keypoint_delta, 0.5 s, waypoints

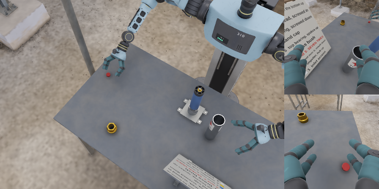R -222 1369 857, -46 50 -73, -85 0 53, 72, tips 19 -44 131, 19 44 131, -19 44 131, -19 -44 131. L 386 1175 380, -86 50 2, 2 0 100, 112, tips 19 66 131, 19 -66 131, -19 -66 131, -19 66 131. Base. Camera 1477, -3 89 45, 100 3 0

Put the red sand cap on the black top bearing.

R477543519466502509483500531t500501500i500499500m500500500r500500500 L500500500 B500500500
